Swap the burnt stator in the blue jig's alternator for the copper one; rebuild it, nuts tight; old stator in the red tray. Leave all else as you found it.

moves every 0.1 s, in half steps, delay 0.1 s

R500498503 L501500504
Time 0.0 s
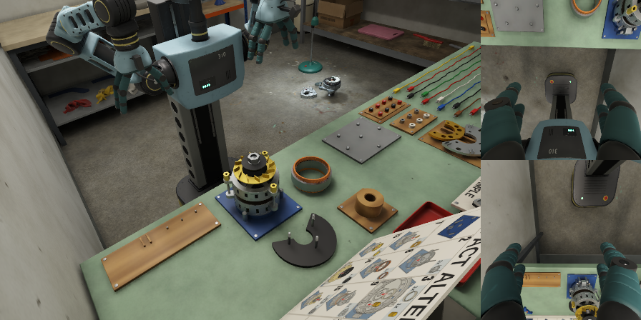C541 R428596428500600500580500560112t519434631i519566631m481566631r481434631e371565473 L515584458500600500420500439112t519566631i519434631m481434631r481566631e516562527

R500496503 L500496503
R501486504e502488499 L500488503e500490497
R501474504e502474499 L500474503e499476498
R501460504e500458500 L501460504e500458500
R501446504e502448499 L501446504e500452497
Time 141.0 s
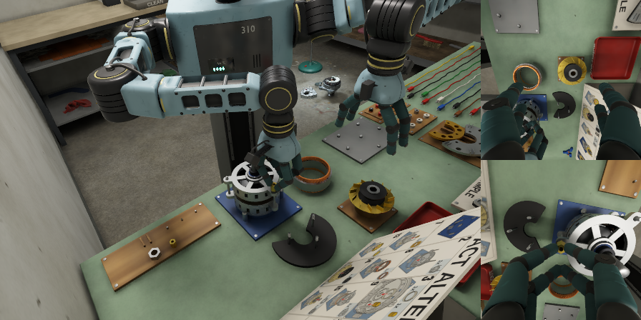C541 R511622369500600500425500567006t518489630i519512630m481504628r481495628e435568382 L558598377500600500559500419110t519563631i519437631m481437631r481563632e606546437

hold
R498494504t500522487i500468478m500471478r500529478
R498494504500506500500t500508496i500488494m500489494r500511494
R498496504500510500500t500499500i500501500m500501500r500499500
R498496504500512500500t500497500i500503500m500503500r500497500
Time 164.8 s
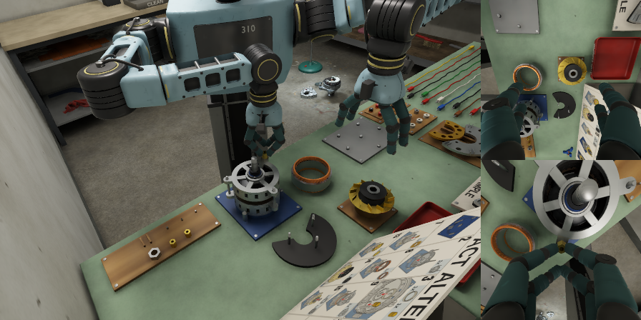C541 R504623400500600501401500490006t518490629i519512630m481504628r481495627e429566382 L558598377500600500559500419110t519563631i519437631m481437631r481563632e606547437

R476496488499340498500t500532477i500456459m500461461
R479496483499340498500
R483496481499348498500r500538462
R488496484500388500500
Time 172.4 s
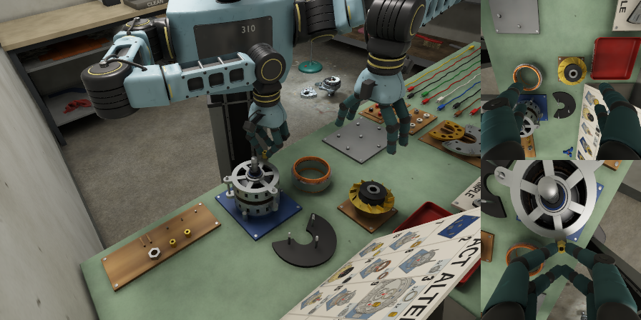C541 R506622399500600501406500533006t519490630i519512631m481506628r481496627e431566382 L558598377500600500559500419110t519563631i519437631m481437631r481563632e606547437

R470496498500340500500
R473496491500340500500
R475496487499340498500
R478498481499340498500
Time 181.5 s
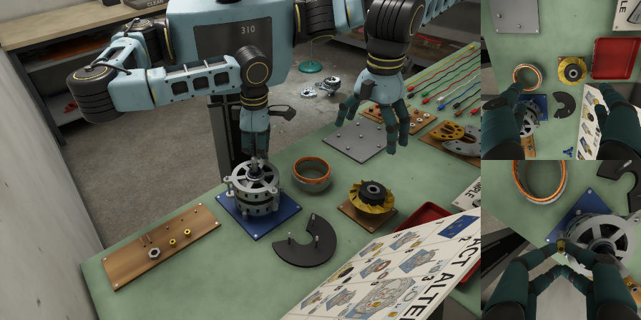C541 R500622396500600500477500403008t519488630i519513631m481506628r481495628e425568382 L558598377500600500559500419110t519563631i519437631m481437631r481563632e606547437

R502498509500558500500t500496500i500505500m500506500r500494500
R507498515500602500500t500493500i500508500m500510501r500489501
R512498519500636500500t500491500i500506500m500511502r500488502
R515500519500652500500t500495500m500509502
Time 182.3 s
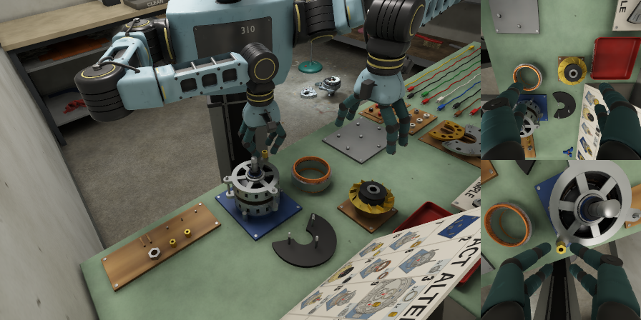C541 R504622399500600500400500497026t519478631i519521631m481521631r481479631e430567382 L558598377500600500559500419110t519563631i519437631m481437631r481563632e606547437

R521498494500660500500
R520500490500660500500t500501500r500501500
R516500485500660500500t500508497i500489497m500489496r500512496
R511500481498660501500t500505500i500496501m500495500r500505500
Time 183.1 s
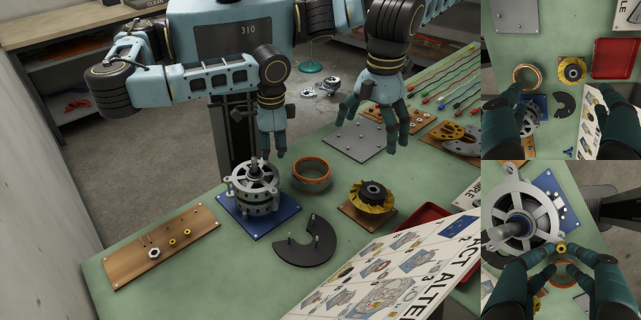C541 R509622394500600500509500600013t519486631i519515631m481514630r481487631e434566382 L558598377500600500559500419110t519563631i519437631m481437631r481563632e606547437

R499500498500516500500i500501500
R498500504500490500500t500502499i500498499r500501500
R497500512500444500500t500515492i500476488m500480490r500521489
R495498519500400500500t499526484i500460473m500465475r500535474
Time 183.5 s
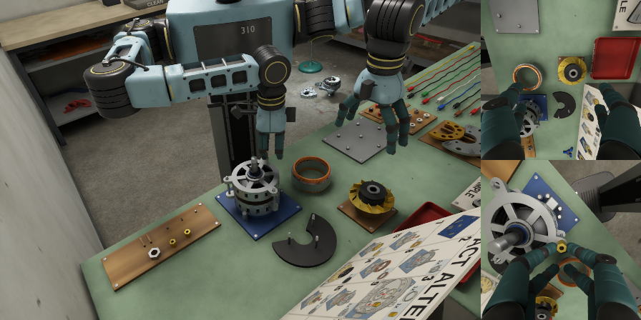C541 R509622394500600500509500600008t519489631i519513631m481508629r481494629e434566382 L558598377500600500559500419110t519563631i519437631m481437631r481563632e606547437

R493498523500364500500t499529482i500458469m500465472r500535471
R488496524500348500500t500527483i500460470m500468475r500532474
R483496523500342500500m500469476r500531475
R479496519500340500500t501526484i500461471
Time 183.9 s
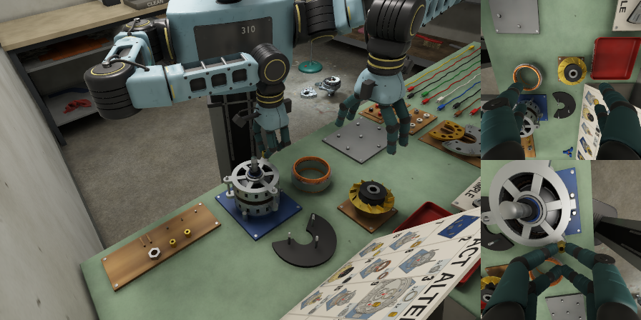C541 R508622398500600500437500578006t519490630i519512631m481506628r481496628e433567382 L558598377500600500559500419110t519563631i519437631m481437631r481563632e606547437

R475496514500340500500t500526484
R472496509500340500500
R471496502500340500500
R472496499500340500500
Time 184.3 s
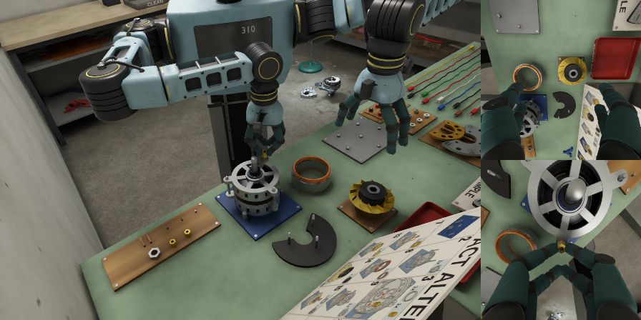C541 R505621399500600500400500501006t518490630i519512631m481506628r481496628e430567382 L558598377500600500559500419110t519563631i519437631m481437631r481563632e606547437

R474496492500340500500
R476496488500340500500
R479498483500340500500
R484498482500348500500i500460470
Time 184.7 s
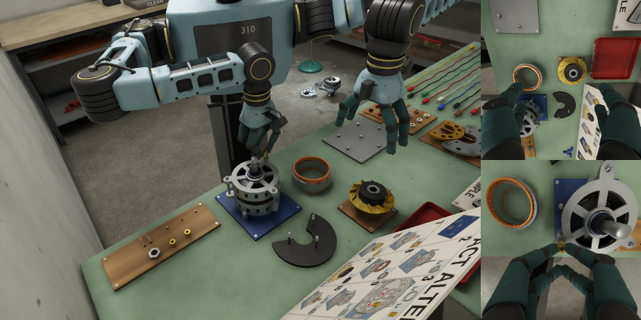C541 R501621398500600500435500424006t518490630i519512631m481506628r481496628e426568382 L558598377500600500559500419110t519563631i519437631m481437631r481563632e606547437

R489500486500388500500
hold
R496500498
hold
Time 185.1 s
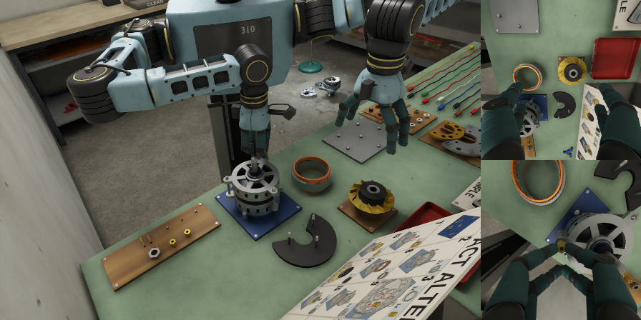C541 R500621396500600500478500402006t518490630i519512631m481506628r481496628e425568382 L558598377500600500559500419110t519563631i519437631m481437631r481563632e606547437

hold
hold
R496484501
R494466499
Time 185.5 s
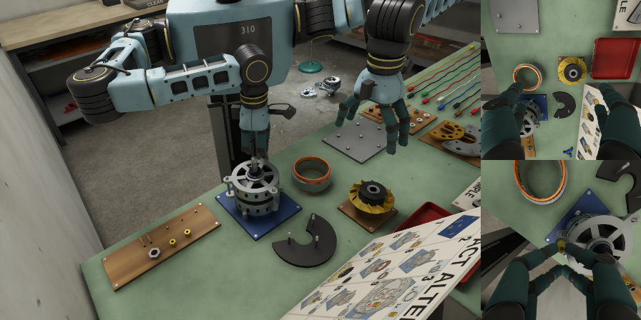C541 R500621396500600500479500402006t518490630i519512631m481506628r481496628e425568382 L558598377500600500559500419110t519563631i519437631m481437631r481563632e606547437

R485434494499506498500
R474412482499512498500
R448414462500522500500i499460469m500468475
R425432442500530500500
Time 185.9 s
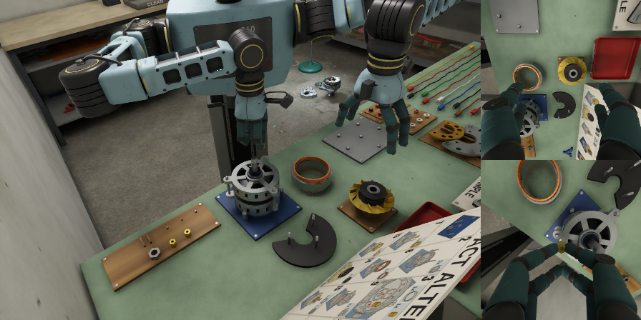C541 R496609393500600500474500404006t518490630i519512631m481506628r481496628e421563383 L558598377500600500559500419110t519563631i519437631m481437631r481563632e606547437

R403460423501538502500
R390482413500542500500e399496529
R384496408500544500500e403502534
R384506408498546501500e408506538
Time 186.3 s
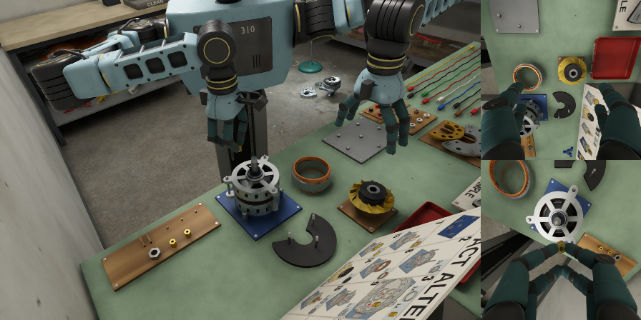C541 R481604380501600501454501411006t518490630i519512631m481506628r481496628e405562387 L558598377500600500559500419110t519563631i519437631m481437631r481563632e606547437

R390528413500546503500
R400554423500548503500i499459469
R427592448500544503500i499459469
R454622472498540501500i499459469
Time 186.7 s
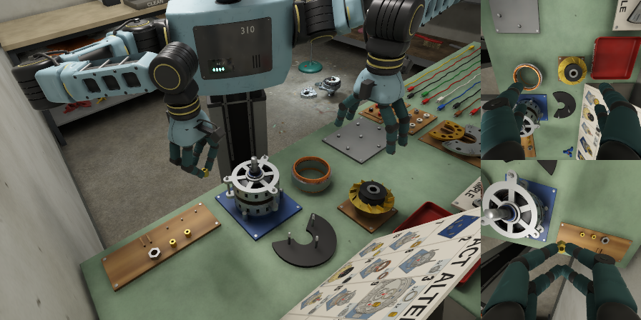C541 R465611367500600501433501426006t518490630i519512631m481506628r481496628e394565392 L558598377500600500559500419110t519563631i519437631m481437631r481563632e606547437

R474644492498534501500i499459469
R485648504498530501500i499459469
R492636506498522501500t501526485i499459469
R495616506i499459469
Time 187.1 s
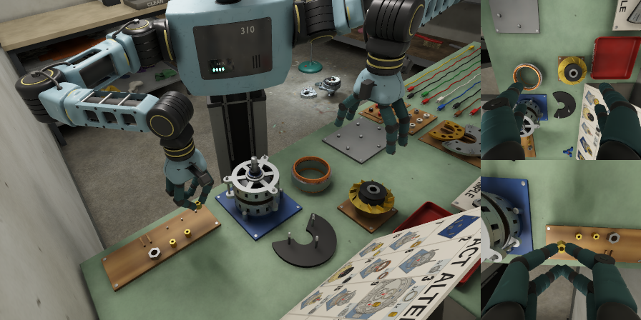C541 R462633365500600501421500439006t519490630i519512631m481506628r481496628e391574394 L558598377500600500559500419110t519563631i519437631m481437631r481563632e606547437

R498590504499506498500i498460469m500469476
R498566504t500520489i499467479m500475483r500525482
R501540504t500507497i499488495m500491495r500509495
R500520503t500499500i500501500m500501500r500499500
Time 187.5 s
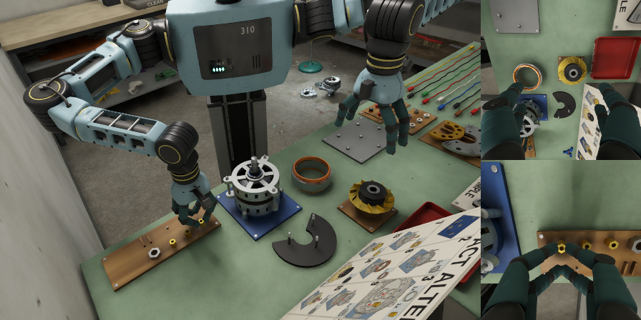C541 R461646366500600501419500441007t519489630i519513631m481506628r481496628e392579394 L558598377500600500559500419110t519563631i519437631m481437631r481563632e606547437

Rt500497500i500503500m500503500r500497500
Rt500495500i500504500m500504500r500495500
Rt499494500i500505499m500507501r500491501
Ri500503500m500507502r500491502
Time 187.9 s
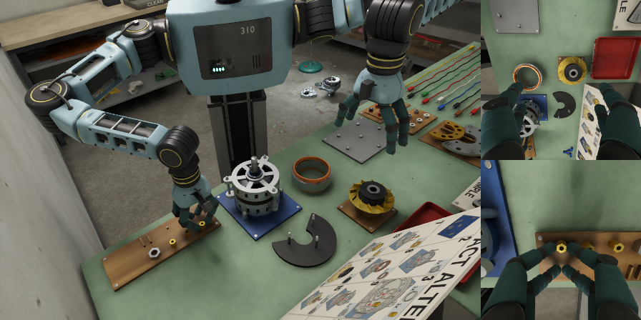C541 R462647366500600501419500441017t519484630i519517631m481511629r481490629e391580395 L558598377500600500559500419110t519563631i519437631m481437631r481563632e606547437

Rt500498501m500507502r500492502
Rt500499501
Rm500503501r500497501
R500494503
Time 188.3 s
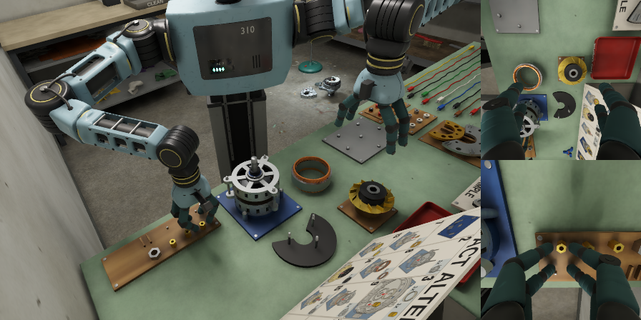C541 R462647366500600500419500441021t519482631i519519631m481517630r481483630e391580395 L558598377500600500559500419110t519563631i519437631m481437631r481563632e606547437

R500466503
R500434503500498500500t500494500i500506500m500507500r500493500e498466497
R508400507500486500500t500482500i500518500m500519500r500481500e504452492
R517378509500472500500t500472500i500529500m500529500r500471500e507446490
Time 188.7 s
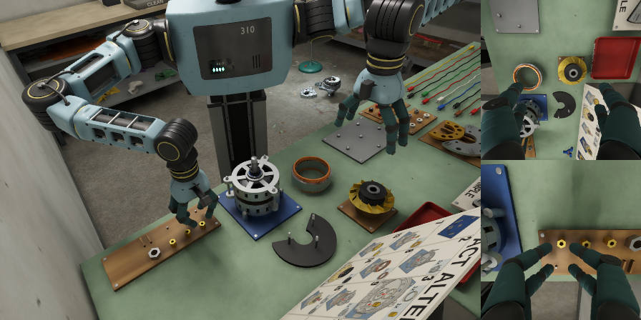C541 R462639366500600500420500440034t519474631i519525631m481524631r481476631e391576394 L558598377500600500559500419110t519563631i519437631m481437631r481563632e606547437

R529362515500454500500t500465500i500535500m500536500r500464500e519446483
R540354520500438500500t500472500i500532500m500533500r500467500
R555360526501418502500t500481499i500521499
R572374531501400502500
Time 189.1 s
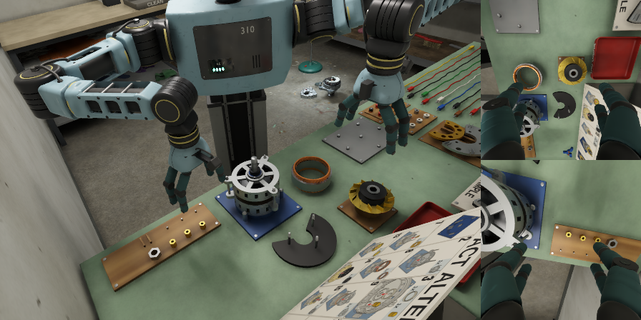C541 R468617368500600500442500419109t519437632i519562632m481563632r481437632e395567392 L558598377500600500559500419110t519563631i519437631m481437631r481563632e606547437

R589404537501384502500m500503499r500497499
R603432542500372500500
R611456543500368500500
R611466543500372500500
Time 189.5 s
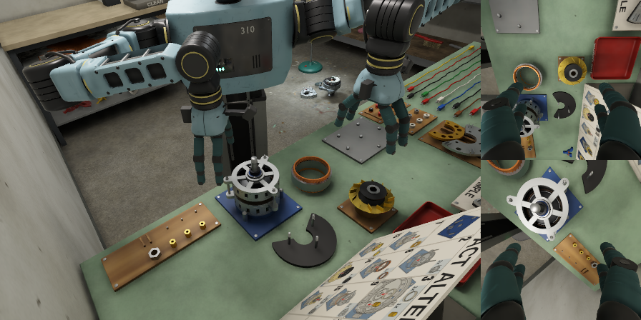C541 R483604374499600500504500400112t519434631i519565631m481566631r481434631e408562386 L558598377500600500559500419110t519563631i519437631m481437631r481563632e606547437

R598476539500390500500
R577482532502414499500
R549488521500444497500
R524494512500468497500
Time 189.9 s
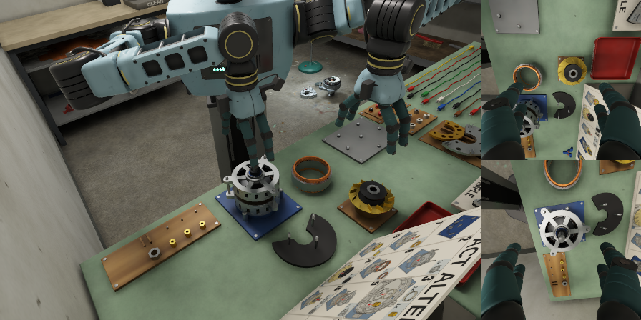C541 R497601379499600500554501416112t519434631i519565631m481566631r481434631e422561383 L558598377500600500559500419110t519563631i519437631m481437631r481563632e606547437

hold
hold
R500498503
hold
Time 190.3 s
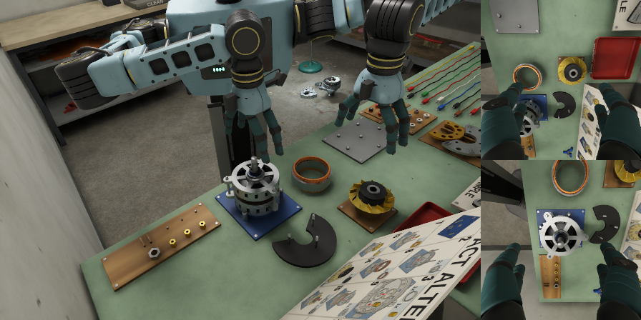C541 R498600379500600500559500419112t519434631i519565631m481566631r481434631e423561383 L558598377500600500559500419110t519563631i519437631m481437631r481563632e606547437

hold
hold
hold
R497532502
R497566502
